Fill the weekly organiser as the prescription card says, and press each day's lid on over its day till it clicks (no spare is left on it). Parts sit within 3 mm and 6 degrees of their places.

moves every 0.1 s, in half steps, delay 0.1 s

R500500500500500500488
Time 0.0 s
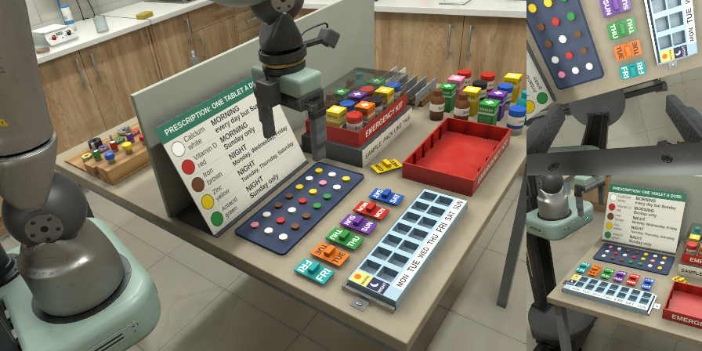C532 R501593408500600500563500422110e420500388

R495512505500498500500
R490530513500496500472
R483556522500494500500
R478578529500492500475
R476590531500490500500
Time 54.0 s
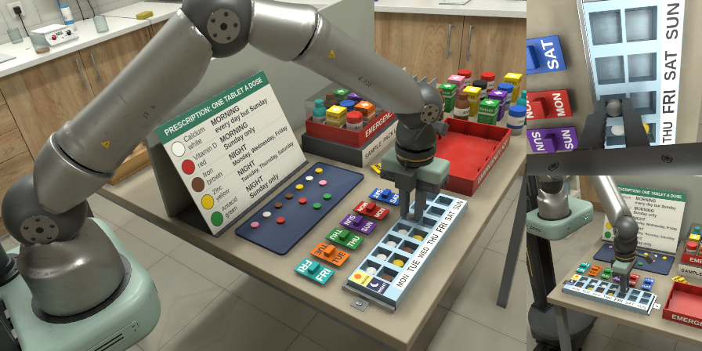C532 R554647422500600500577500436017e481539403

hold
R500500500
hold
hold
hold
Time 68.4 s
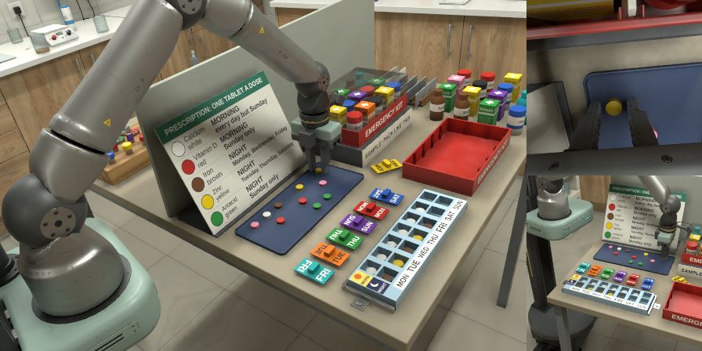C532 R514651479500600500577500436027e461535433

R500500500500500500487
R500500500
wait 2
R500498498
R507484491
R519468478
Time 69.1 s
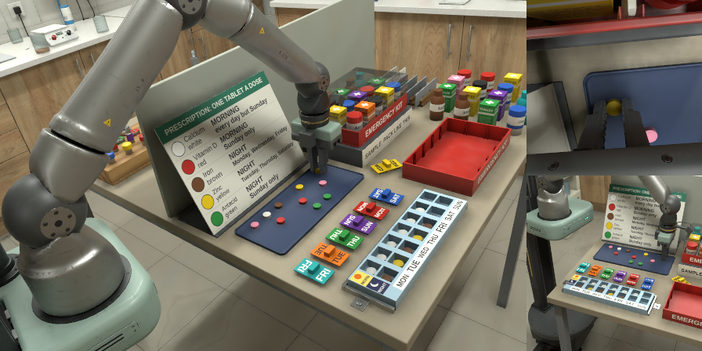C532 R514651479500600500577500436016e461535433

R540462457
R559466439
R568474428
R568480426
R570486427
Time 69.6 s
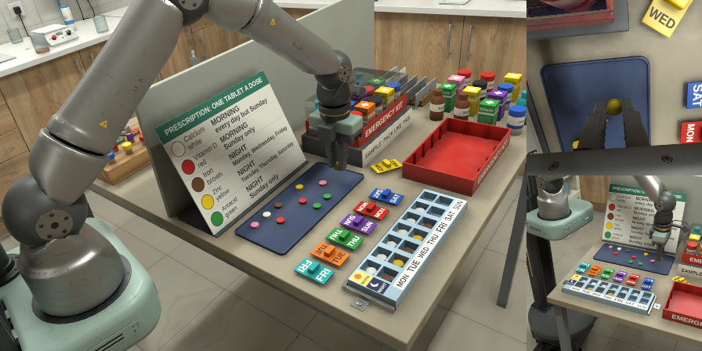C532 R526643466500600500577500436016e465532425

R570492427
R571496425
R569498424
R570500427
R570502427
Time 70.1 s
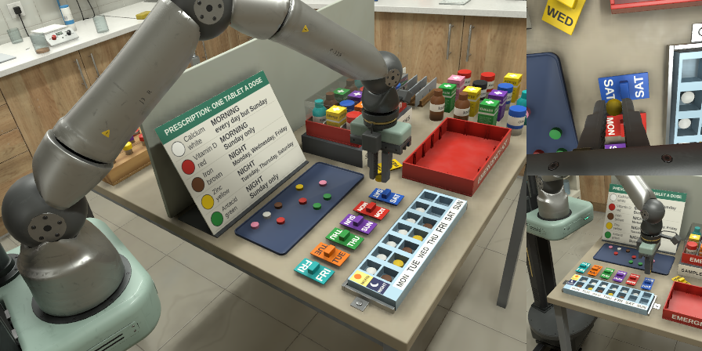C532 R546640446500600500577500436016e474536415

R570506427
R566512428
R552518442
R538522461
R519522480
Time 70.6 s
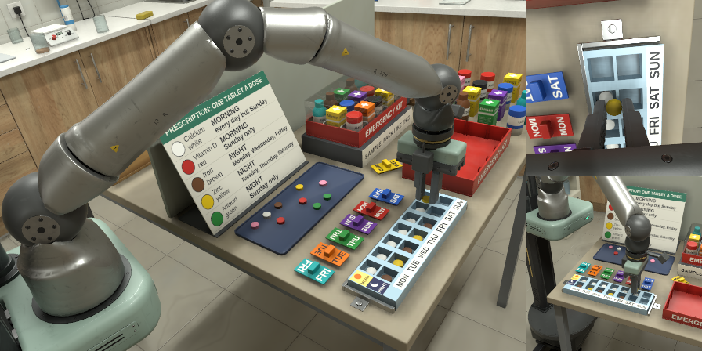C532 R564643427500600500577500436016e485546406

R507520495
R500510502
hold
hold
R500500500500500500511
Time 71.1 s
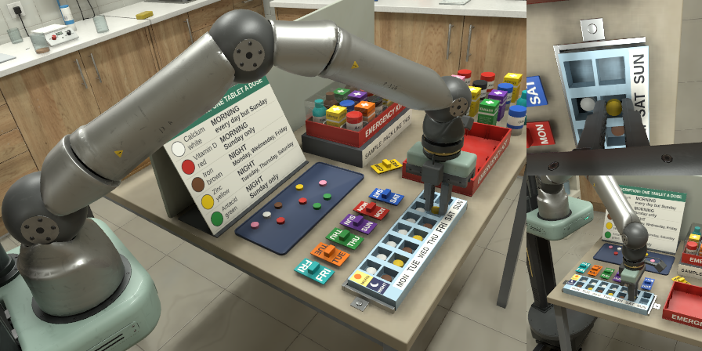C532 R567647424500600500577500436016e487549405

hold
hold
hold
hold
hold
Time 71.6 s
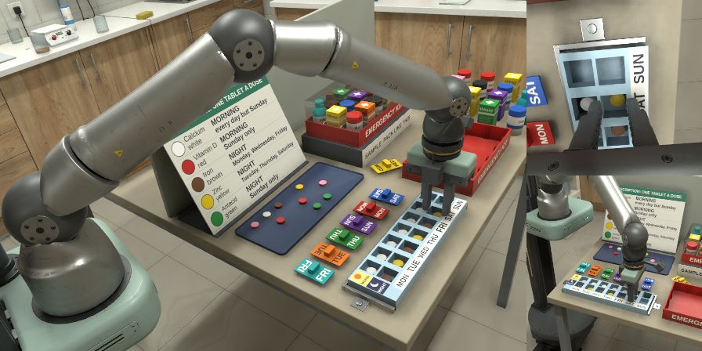C532 R567647424500600500577500436027e487549405

R502500500
R504500501500500500472
hold
hold
hold
R500502500
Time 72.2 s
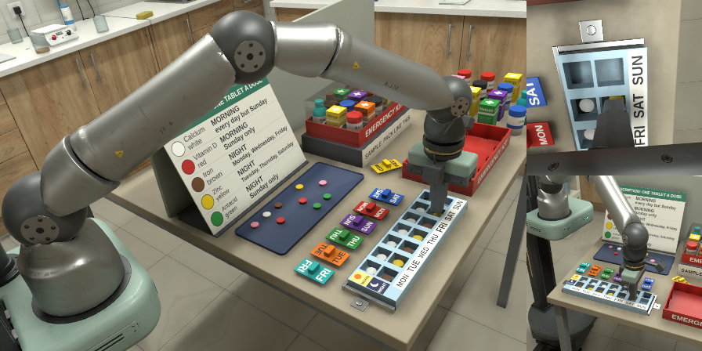C532 R567647424500600500577500436000e487550405

R500510500
R500518500
R500516500
R500508500
R496504499
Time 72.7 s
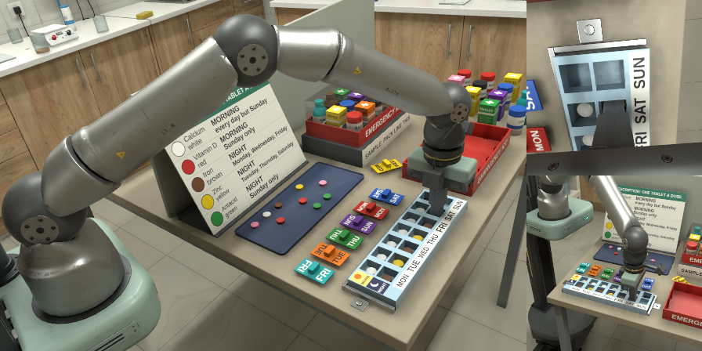C532 R567649424500600500577500436000e488551405

R492504499
R492502499
R496500499
R498490500
R500478500
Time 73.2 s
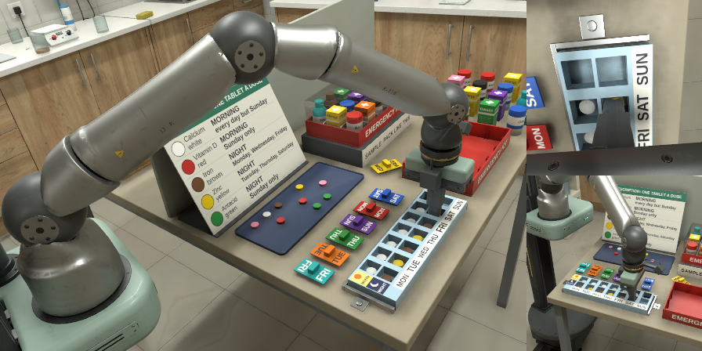C532 R566649424500600500577500436000e487550405

R502480500
R506490501500500500528
hold
hold
hold
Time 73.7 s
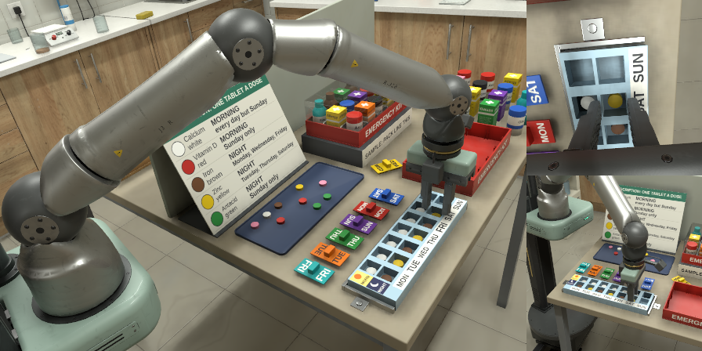C532 R567646424500600500577500436028e487549405

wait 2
R483490508
R461480517
R433476529
R412484537
R402488539
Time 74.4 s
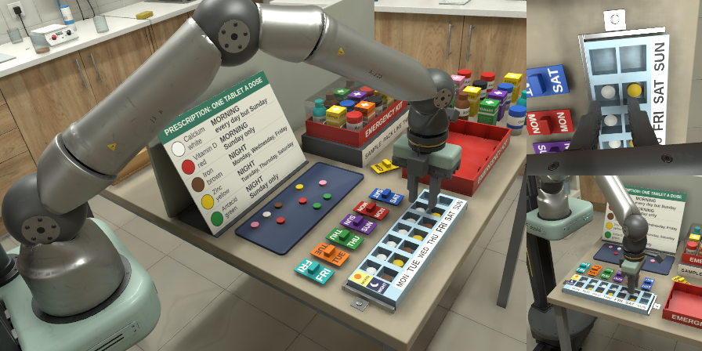C532 R558643428500600500577500436028e481541406

R400492539
R400498541
R402500541
R402502541
R400506541
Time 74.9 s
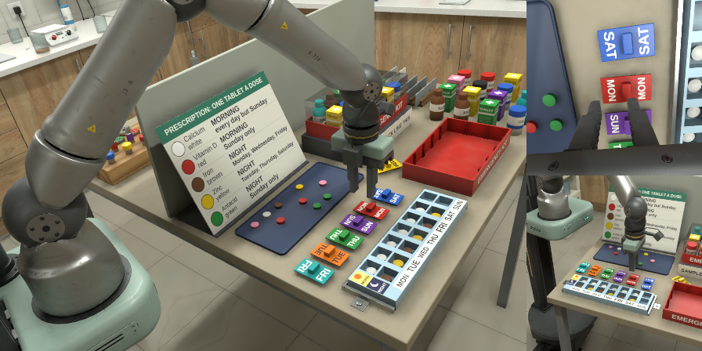C532 R531641439500600500577500436028e466526411

R402510541
R406514538
R428520529
R453524520
R477516509
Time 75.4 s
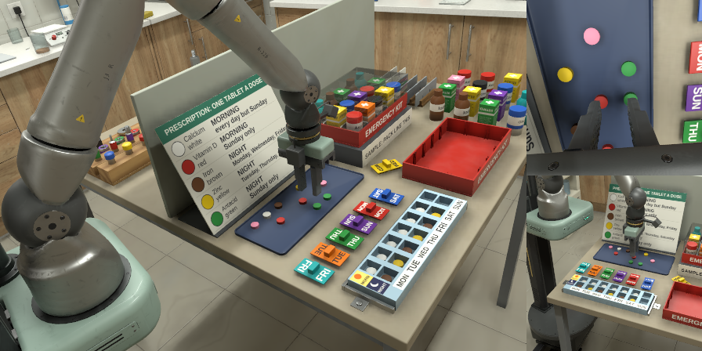C532 R505644448500600500577500436028e454519416

hold
hold
hold
R502516502
R502528500
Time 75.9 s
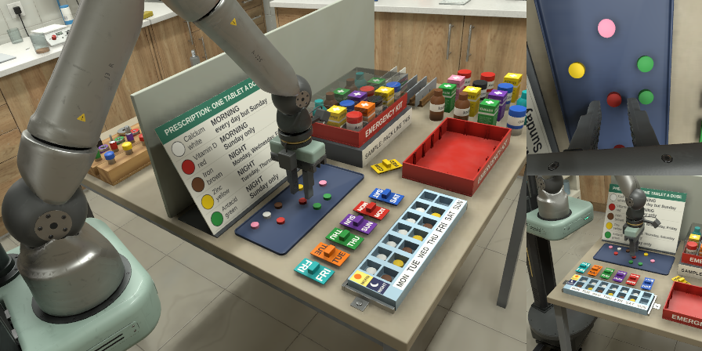C532 R502646449500600500577500436028e454519417

R500524500
R498514500
R500506500
hold
R500500500500500500487
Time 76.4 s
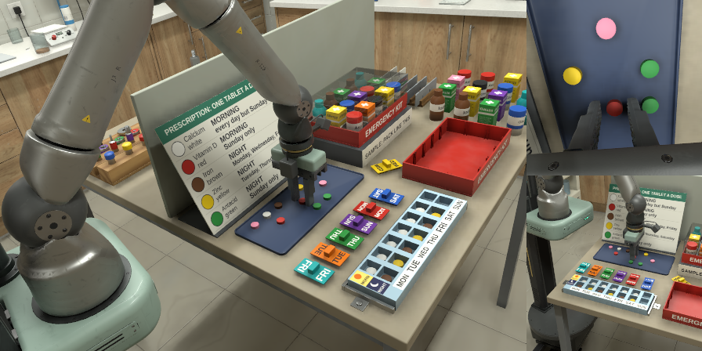C532 R503651450500600500577500436028e456521418

R500500500
hold
hold
R502496500
R512482498
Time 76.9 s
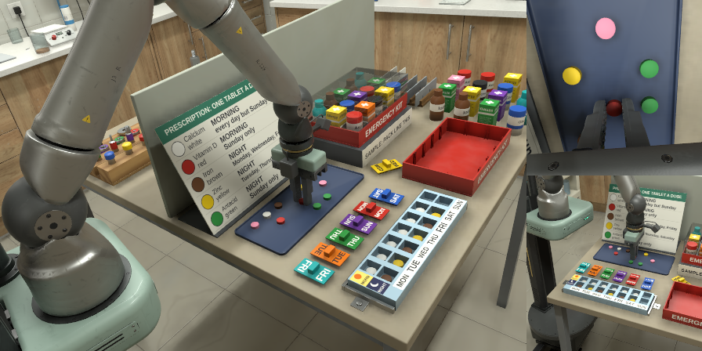C532 R503651450500600500577500436017e456521418

R527466494
R556462487
R583466483
R599474481
R602480479
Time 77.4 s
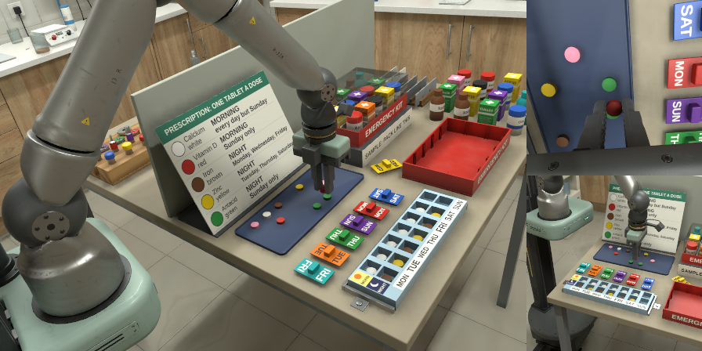C532 R517643447500600500577500436017e459522415

R602488479
R602494479
R602498477
R602502477
R602506479
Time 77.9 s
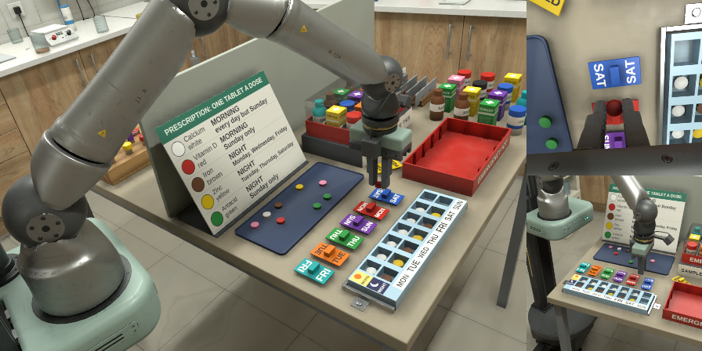C532 R546640441499600500577501436017e473533412

R597510481
R579518484
R554522489
R529522496
R508520499
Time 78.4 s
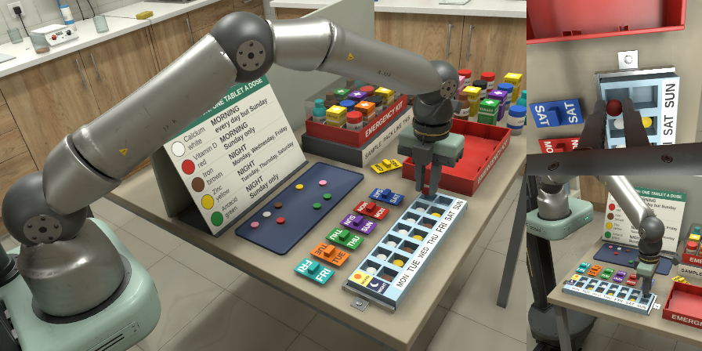C532 R566645437499600500577501436017e486551411

R500512500
hold
hold
hold
R500500502500500500511
hold
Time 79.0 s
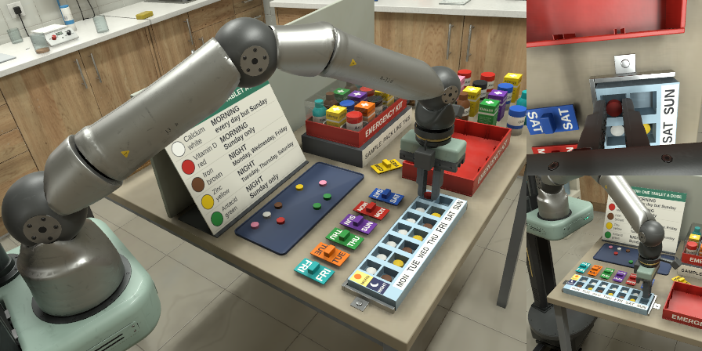C532 R567647437500600500577500436017e487554411

hold
hold
hold
hold
R483488504
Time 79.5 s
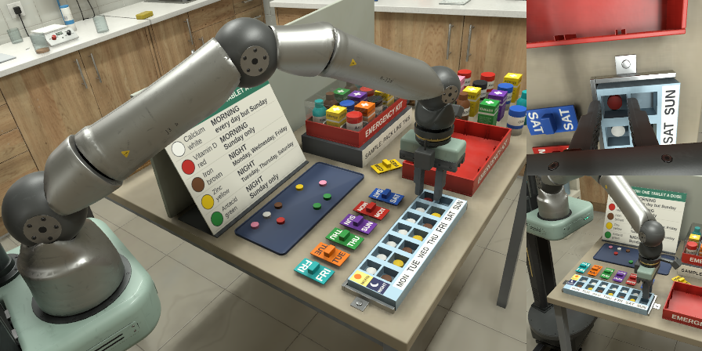C532 R567647437500600500577500436028e487554411

R464478509
R437474518
R416482525
R405488528
R405494528
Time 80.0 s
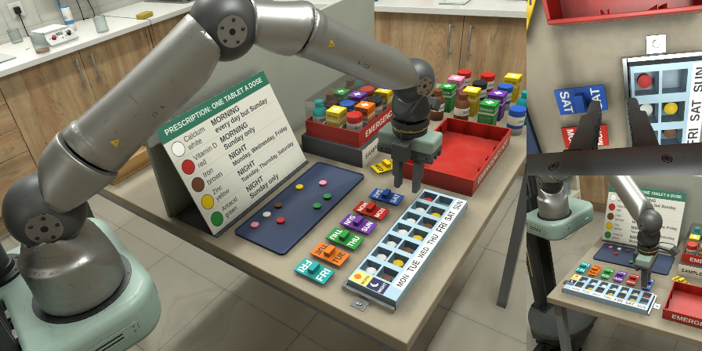C532 R554642441500600500577500436028e479541412

R405500528
R403502527
R405508528
R410514526
R431520521
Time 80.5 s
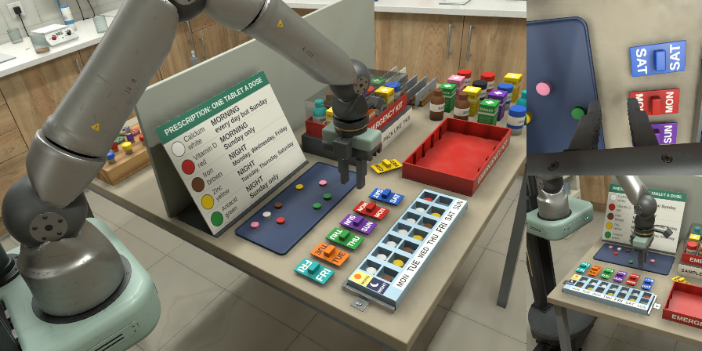C532 R527642448500600500577500436028e465527415

R454522514
R479514507
R494504503
hold
hold
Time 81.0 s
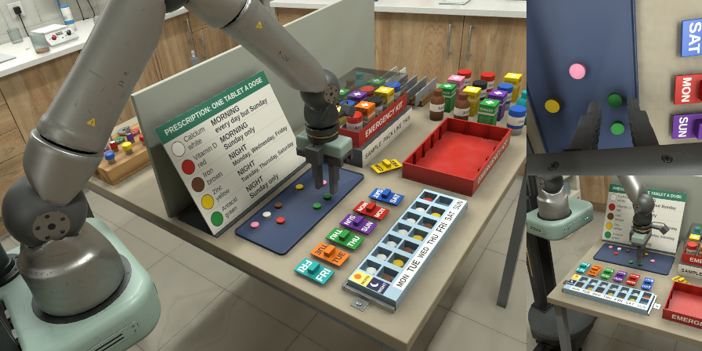C532 R516646451500600500577500436028e461524418

R500516500
R500530500
R500526500
R500512500
R500504500
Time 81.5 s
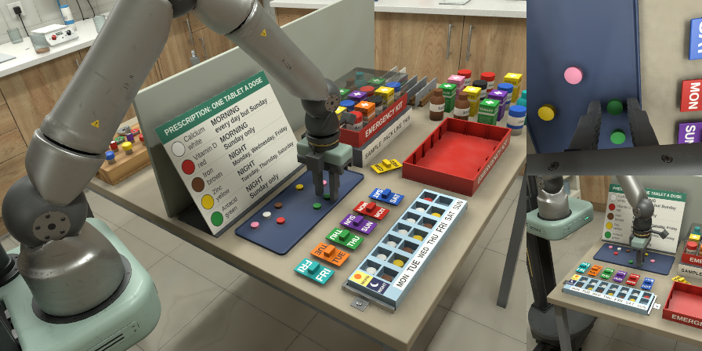C532 R516651451500600500577500436028e463527419

hold
R500500498500500500487
hold
R500500500
hold
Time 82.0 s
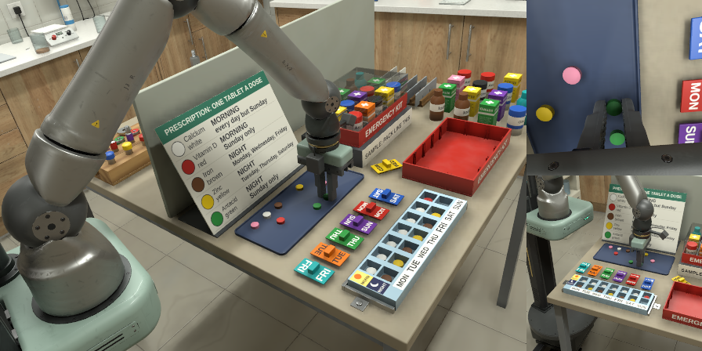C532 R516651451500600500577500436017e463527419

R502498500
R508482497
R521466491
R549462482
R574466474
R587474469
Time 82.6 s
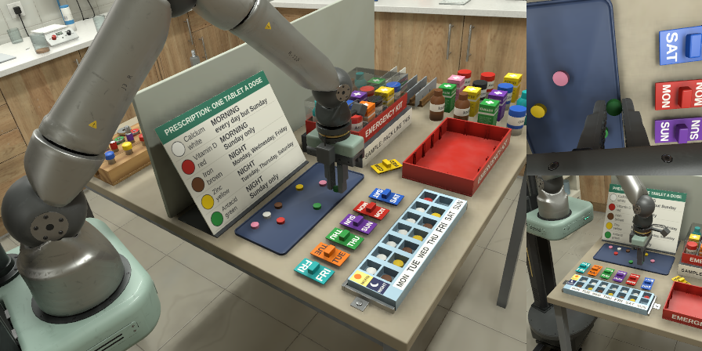C532 R524644449500600500577500436017e463526416

R591480468
R591488468
R591492468
R591496468
R591502468
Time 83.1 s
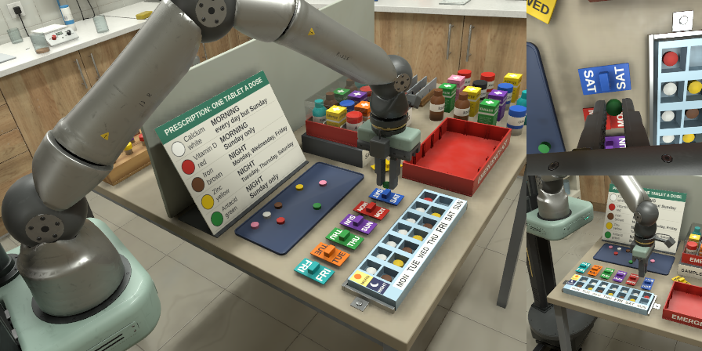C532 R549640440499600500577501436017e475535412

R591508468
R587512469
R570518475
R549522484
R525522493
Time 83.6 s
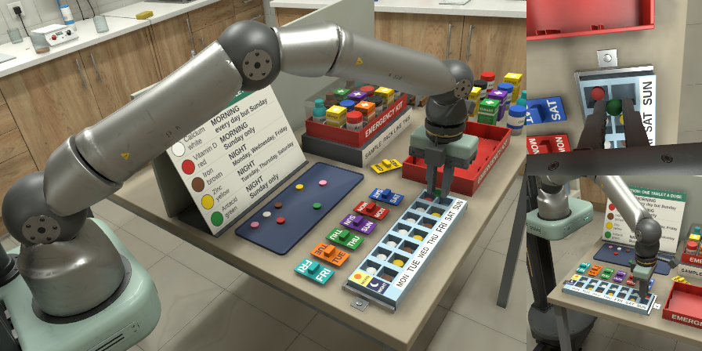C532 R571643432499600500577501436017e488554408

R506520497
R500510500
hold
hold
R500500500
R500500500500500500511
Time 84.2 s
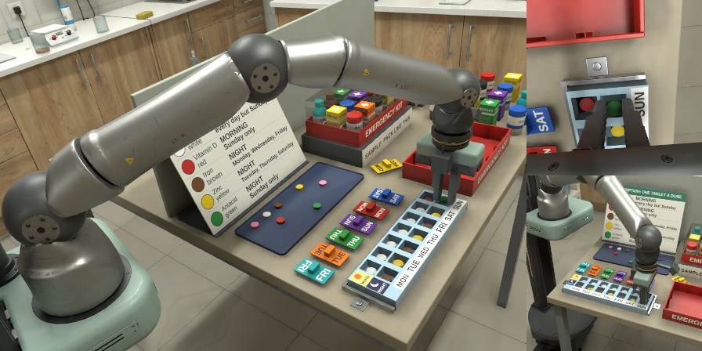C532 R573647432500600500577500436017e491559408

hold
hold
hold
hold
hold
